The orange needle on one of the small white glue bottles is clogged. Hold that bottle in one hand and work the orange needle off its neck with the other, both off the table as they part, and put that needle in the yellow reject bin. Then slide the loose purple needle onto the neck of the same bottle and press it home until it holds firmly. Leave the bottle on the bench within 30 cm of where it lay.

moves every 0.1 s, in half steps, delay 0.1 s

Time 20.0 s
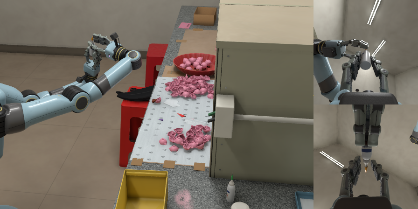C528 R420671726416475548446535423026e411706647 L417687732514409461416468544026e340745715

R501476487513496511500
hold
hold
hold
R498502500500500500489
R496502501502500500483
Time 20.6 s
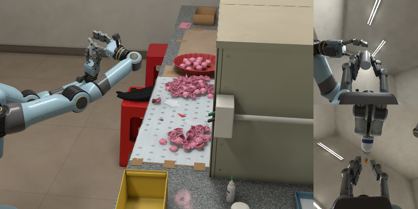C528 R420669725416468545446537424025e411706647 L417687732514409461416468544026e340745715

hold
R498500499
hold
hold
hold
hold
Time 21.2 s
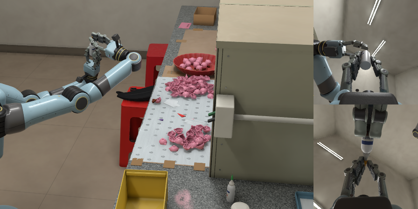C528 R420669725416468544446537425008e411707647 L417687732514409461416468544026e340745715

R500498498500500500503
R500498498500500500503
R498498500500500500503
R498500500500500500503
R498498500500500500503
R500498498500500500503
R498498499500500500496
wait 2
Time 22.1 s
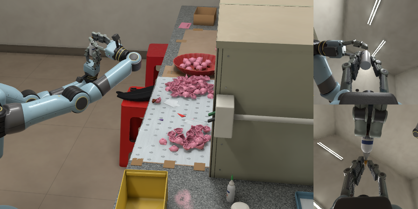C528 R419669725416468544446537425011e411707647 L417687732514409461416468544026e340745715

hold
hold
hold
hold
hold
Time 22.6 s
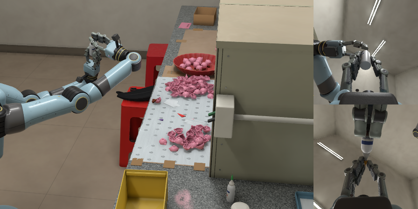C528 R419669725416468544446537425006e411707647 L417687732514409461416468544026e340745715

hold
R500498500497510505500
R500498500496520509500
R499500496497524511500
R499498496498522511500
R499498496498518509500
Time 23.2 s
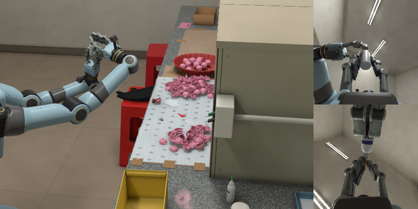C528 R419669725425465556434532432006e408725644 L417688732514409461416468544026e340745715

R500498498498514507500
hold
R498498499500502502500
hold
hold
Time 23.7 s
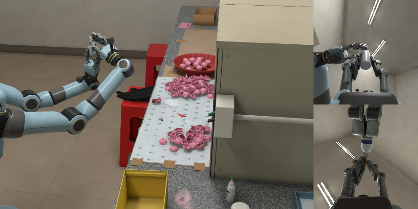C528 R420668725432462563427528438006e406730643 L417687732514409461416468544026e340745715

R501488494
R505478486
R521476468501506494500
R537484448501514487500
R553502429499520480500
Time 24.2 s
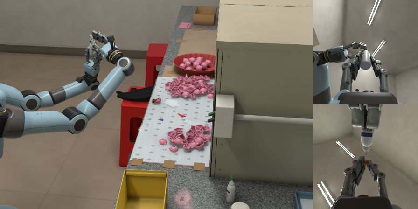C528 R423665720433464564426530440006e410729639 L417687732514409461416468544026e340745715

R559518420498522476500
R556526416497524472500
R549526416497524472500
R542526418495522470500
R536526419492520469500
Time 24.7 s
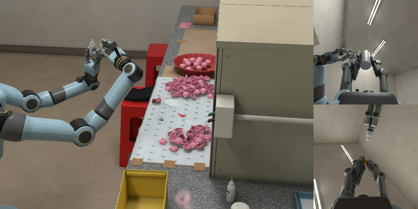C528 R437670699442481579424547455006e420734619 L417687732514409461416468544026e340745715

R528526421492520469500
R522526423490518469500
R514526424486516468500
R512526429484514469500
R514528431484512469500
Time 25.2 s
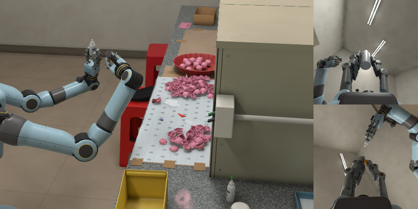C528 R443677679454504589433564462005e426735598 L417687732514409461416468544026e340745715

R518532430484512469500
R522532429482512469500
R526534428482512467500
R530536429482510467500
R534538430480510470500
